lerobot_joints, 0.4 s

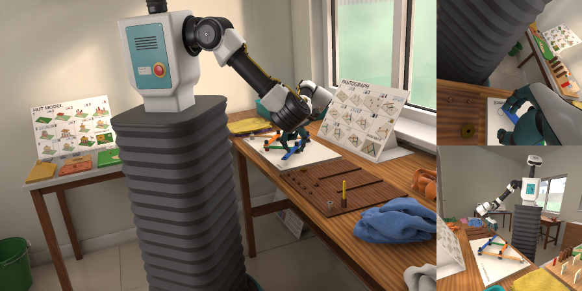R joints -4 41 102 78 -96 -91, 298 -331 91, 1 0 -100, -20 98 0, 33, tips 15 22 124, 24 70 126, 6 71 125, -10 40 66, -22 39 59. Torso joints 443. Base. Camera -1046 -724 634, 83 45 -34, 44 -89 -12
{"j1.pos": -4.5, "j2.pos": 41.3, "j3.pos": 101.6, "j4.pos": 78.3, "j5.pos": -95.5, "j6.pos": -91.0, "grip.pos": 35, "thumb_x.pos": 15.2, "thumb_y.pos": 22.4, "thumb_z.pos": 124.4, "index_x.pos": 24.1, "index_y.pos": 70.2, "index_z.pos": 125.8, "middle_x.pos": 6.0, "middle_y.pos": 70.9, "middle_z.pos": 125.0, "ring_x.pos": -9.8, "ring_y.pos": 40.4, "ring_z.pos": 65.9, "little_x.pos": -21.8, "little_y.pos": 39.2, "little_z.pos": 59.2, "t1.pos": 442.8, "forward.pos": 0.0, "left.pos": 0.0, "turn_left.pos": 0.0}

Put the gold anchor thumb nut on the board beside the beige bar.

{"j1.pos": -7.5, "j2.pos": 44.1, "j3.pos": 95.7, "j4.pos": 79.6, "j5.pos": -95.2, "j6.pos": -103.2, "grip.pos": 34, "thumb_x.pos": 15.4, "thumb_y.pos": 22.8, "thumb_z.pos": 124.4, "index_x.pos": 24.1, "index_y.pos": 70.4, "index_z.pos": 125.8, "middle_x.pos": 6.0, "middle_y.pos": 70.4, "middle_z.pos": 125.2, "ring_x.pos": -9.8, "ring_y.pos": 40.4, "ring_z.pos": 66.0, "little_x.pos": -21.6, "little_y.pos": 39.3, "little_z.pos": 59.2, "t1.pos": 442.8, "forward.pos": 0.0, "left.pos": 0.0, "turn_left.pos": 0.0}
